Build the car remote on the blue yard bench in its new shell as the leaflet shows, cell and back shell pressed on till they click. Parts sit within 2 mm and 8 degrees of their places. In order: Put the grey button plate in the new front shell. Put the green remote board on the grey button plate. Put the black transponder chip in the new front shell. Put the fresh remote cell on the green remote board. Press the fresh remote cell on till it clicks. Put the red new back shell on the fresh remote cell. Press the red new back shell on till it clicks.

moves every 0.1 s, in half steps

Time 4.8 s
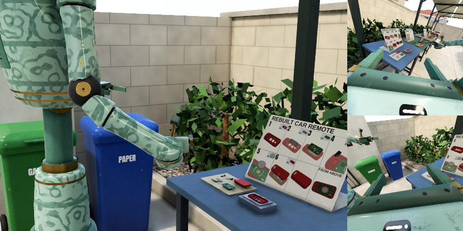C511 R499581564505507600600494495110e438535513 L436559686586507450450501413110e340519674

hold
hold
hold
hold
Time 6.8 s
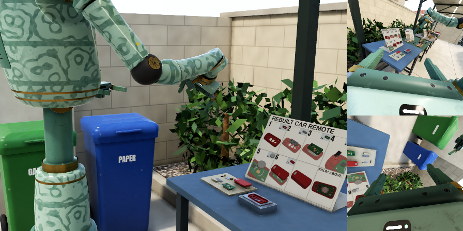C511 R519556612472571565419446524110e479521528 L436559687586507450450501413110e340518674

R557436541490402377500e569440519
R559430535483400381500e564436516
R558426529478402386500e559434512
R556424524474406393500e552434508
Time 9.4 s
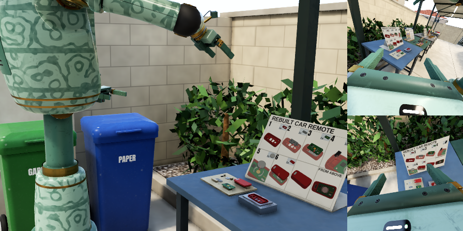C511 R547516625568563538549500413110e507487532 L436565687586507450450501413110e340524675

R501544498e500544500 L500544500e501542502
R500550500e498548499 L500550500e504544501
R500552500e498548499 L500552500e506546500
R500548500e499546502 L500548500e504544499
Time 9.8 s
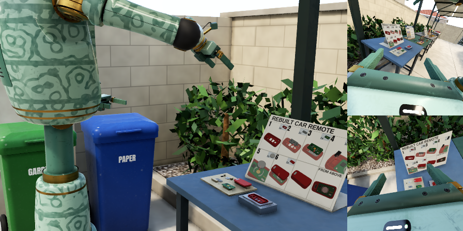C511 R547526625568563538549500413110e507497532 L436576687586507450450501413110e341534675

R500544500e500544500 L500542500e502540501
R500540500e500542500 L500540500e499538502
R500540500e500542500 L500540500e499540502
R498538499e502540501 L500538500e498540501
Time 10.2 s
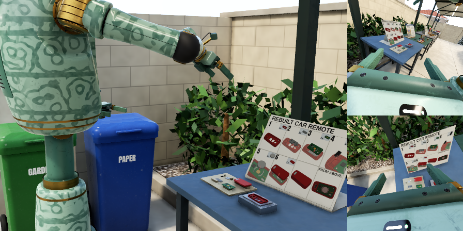C511 R547534625568563538549500413110e507506532 L436584687586507450450501413110e341542675

R500540500e502542501 L500540500e498540499
R500542500e500544500 L500544500e500542500
R500542500e500544500 L500542500e500542500
R500542500e500544500 L500542500e500542500
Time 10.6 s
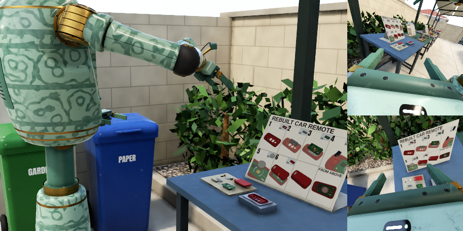C511 R547543625568563538549500413110e507516532 L436593687586507450450501413110e341551675

R500542500e502542501 L498540499e498540501
R498544499e502544501 L498544499e500542500
R499542498e502544501 L500542500e500542500
R501540498e502544501 L500540500e499542502
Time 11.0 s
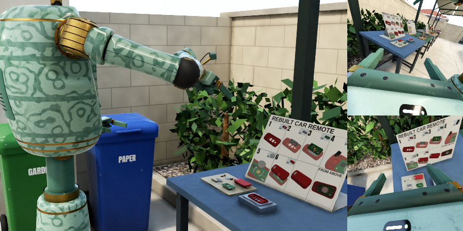C511 R547552625568563538549500413110e507525532 L436602687586507450450501413110e341560675

R502544501e502544501 L500544500e499542502
R500544500e501544502 L500544500e500542500
R500542500e502544501 L500540500e500540500
R500540500e502542501 L500540500e500540500
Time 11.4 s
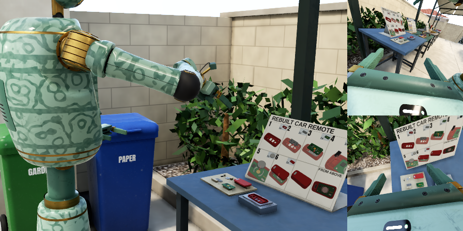C511 R547561625568563538549500413110e507534532 L436611687586507450450501413110e341569675

R500540500e504542501 L500540500e499540502
R500542500e504544501 L500542500e499542502
R500542500e504546501 L500542500e498542501
R500544500e504548501 L500544500e500542500
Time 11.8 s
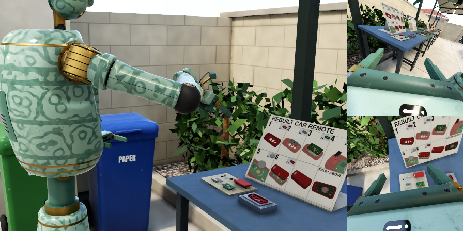C511 R547572625568563538549500413110e508544532 L436621687586507450450501413110e341578676

R500546500e504546501 L500544500e500542500
R498546499499500502500e504546501 L500546500e500542500
R500544500e504546501 L500544500e500542500
R500540500e504544501 L498540499e498540501
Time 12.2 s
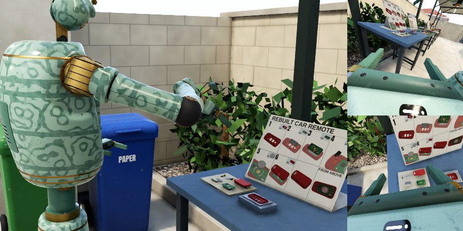C511 R547580625567564538549500413110e509554532 L436630687586507450450501413110e341587676

R500542500e504546499 L498542499e500540500
R500542500e504546499 L500542500e502540501
R500540500e504544499 L501540498e500540500
R500540500e506544500 L500540500e499538502
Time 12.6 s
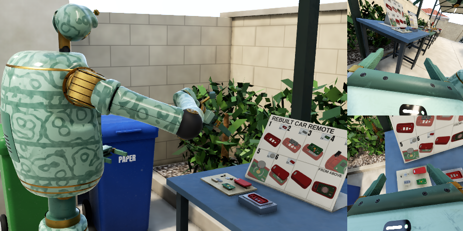C511 R547589625567564538549500413110e510564532 L436639687586507450450501413110e341596676

R501540498e506544500 L500542500e499540502
R501542498e506546500 L500542500e499540502
R500542500e506546502 L500542500e500540500
R500540500e506546502 L500540500e500540500
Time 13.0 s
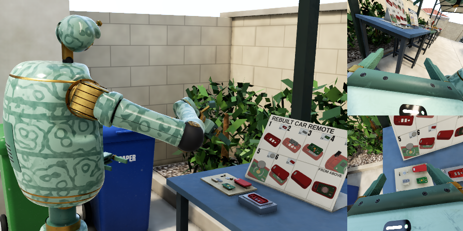C511 R547599625567564538549500413110e511573532 L436649687586507450450501413110e341605677

R500538500e508544502 L500540500e499538502
R500536500e508544502 L500536500e498538501
R500532500e510542503 L500530500e495536503
R500524500e508534502 L500524500e496528501
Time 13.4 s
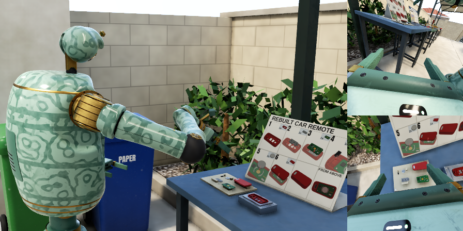C511 R547606625567564538549500413110e513583532 L436656687586507450450501413110e341613677

R498516499e504522501 L501518498e498518501
R498508499501500498500e502512501 L500510500e500510500
hold
hold
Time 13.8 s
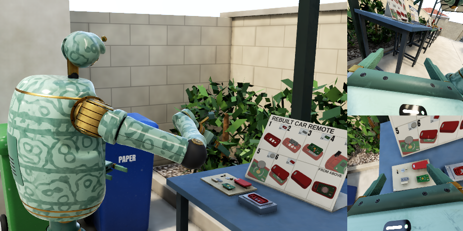C511 R547609625568563538549500413110e514586533 L436659687586507450450501413110e340615677

hold
R500516506499500502460
R503534511499502502460
R505552518499502502460
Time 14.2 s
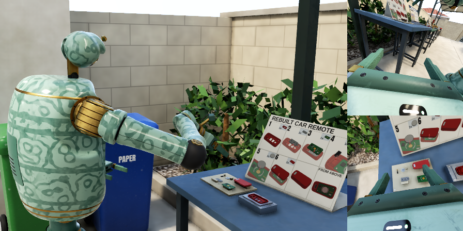C511 R547611625567564537548500413089e513587534 L436659687586507450450501413110e340615677

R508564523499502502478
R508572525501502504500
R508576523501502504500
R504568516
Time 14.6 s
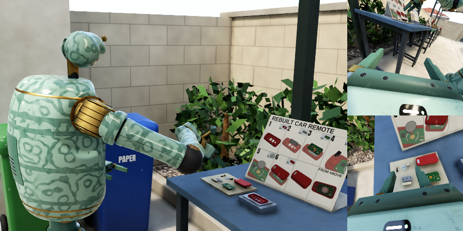C511 R549627631566566536546501411052e511593539 L436659687586507450450501413110e340615677

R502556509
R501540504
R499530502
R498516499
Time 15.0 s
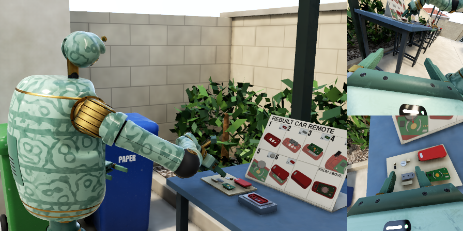C511 R550637632566566536547501411052e509596541 L436659687586507450450501413110e340615677

hold
hold
hold
R507498498496502505500
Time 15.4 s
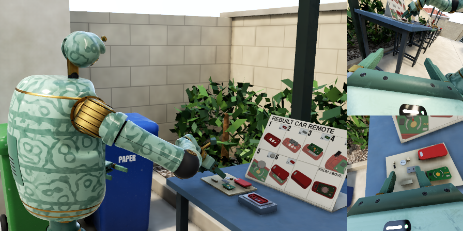C511 R550637632566566536547501412052e509597540 L436659687586507450450501413110e340615677

R514496494493504511500
R521494493492504514500
R524498490493504517500
R524502488
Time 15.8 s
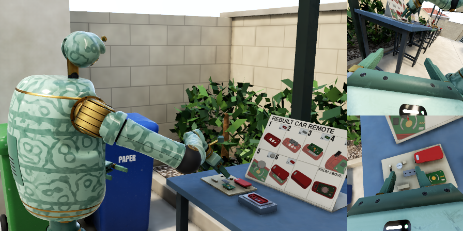C511 R554637631560574531544501410052e510593542 L436659687586507450450501413110e340615677

R524506488
R515506492
R505502497498500499500
hold
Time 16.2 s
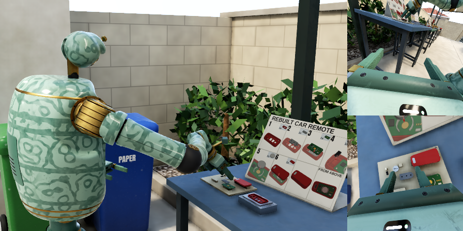C511 R557638629560575530544501410052e510593542 L436659687586507450450501413110e340615677

hold
R506498502504500493460
R513496506509500484460
R514498508509500482460
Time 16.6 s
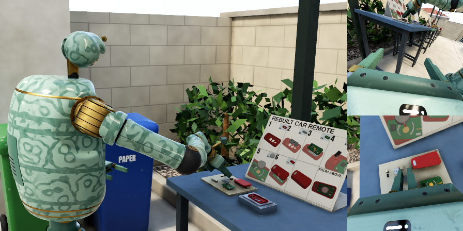C511 R559637630565569532544501410000e510594541 L436659687586507450450501413110e340615677

R512500508509500484500
R507506504505500489500
R502514501
R500516500
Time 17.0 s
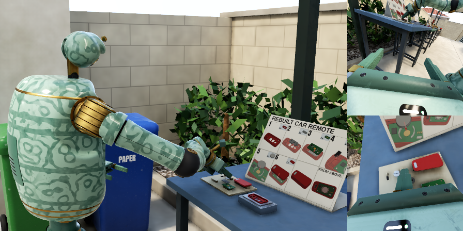C511 R560639631569564534544501410000e509596541 L436659687586507450450501413110e340615677

R500516500
R500514500
R500512500
R496506499
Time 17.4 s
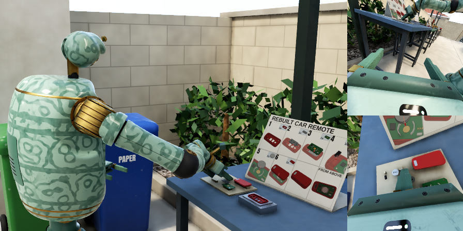C511 R560642631569564534544501410000e508597542 L436659687586507450450501413110e340615677

R491502495
R489500495
R490498497
R496490499
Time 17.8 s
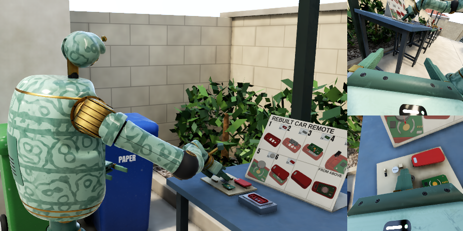C511 R558642630569564534544501410000e508598541 L436659687586507450450501413110e340615677

R500482500
R502478501499500502500
R502480501498500506500
R499488498494500515500
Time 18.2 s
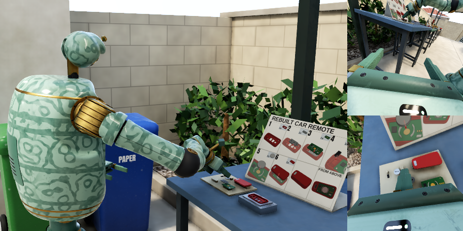C511 R558638630567566533544501410000e509596541 L436659687586507450450501413110e340615677

R495496496487500523500
R494500498486500527500
R494500498486500529540
R493500496486500529540
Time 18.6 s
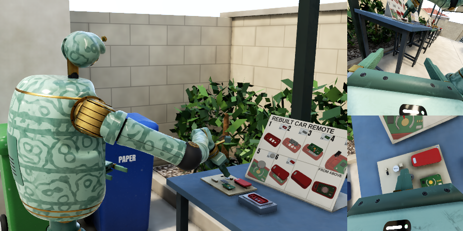C511 R557638630552581526544501410012e511591544 L436659687586507450450501413110e340615677

R491500495489500526540
R494498498493500517525
hold
R500500500
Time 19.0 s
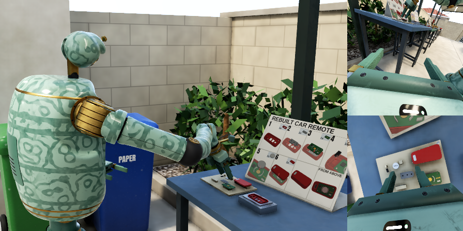C511 R556638630543587523544501410052e511589548 L436659687586507450450501413110e340615677

hold
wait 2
R501508498
R501516498
R501518498
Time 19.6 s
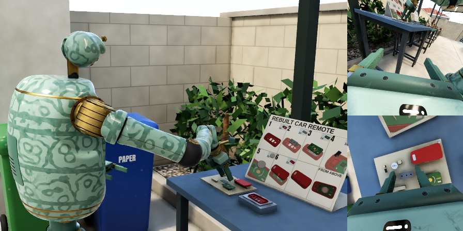C511 R556640629544587522544501410052e511590548 L436659687586507450450501413110e340615677

R500516500500502500500
R500514500
R500512500
R501508498
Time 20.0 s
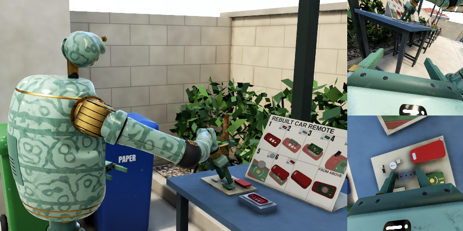C511 R556643629544587522543501410052e510591548 L436659687586507450450501413110e340615677

hold
hold
R500500500500500500497
hold
hold
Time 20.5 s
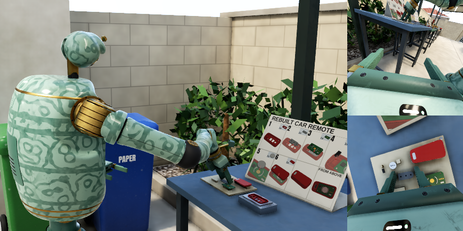C511 R556643629544587522543501410049e510591548 L436659687586507450450501413110e340615677

R500500500500500500497
hold
R500500500500500500497
hold
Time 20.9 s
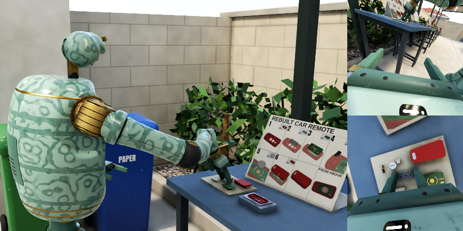C511 R556643629544587522543501410043e510591548 L436659687586507450450501413110e340615677

R500500500500500500497
hold
hold
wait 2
R501480498
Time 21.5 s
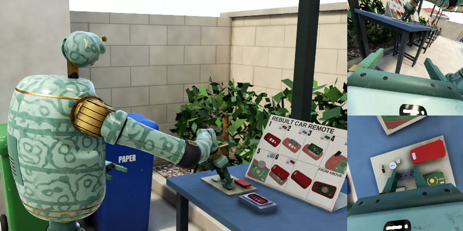C511 R556643629544587522543501410041e510591548 L436659687586507450450501413110e340615677

R502460494
R507440483
R513434468
R524450442500498500500
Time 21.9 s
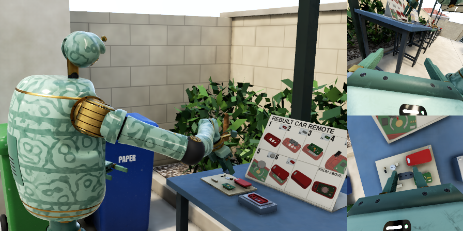C511 R558630624544587522543501410041e513587544 L436659687586507450450501413110e340615677

R533474420
R536492406499498502500 L501500498
R539498405499498502500
R538500407500496500500
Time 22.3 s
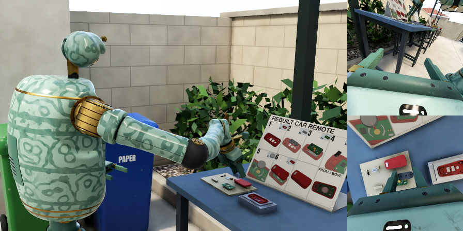C511 R566628605543587523545501411041e514584528 L436659687586507450450501413110e341615677

R538500407
R536500408500498500500
R535500412499498502500
R532502422
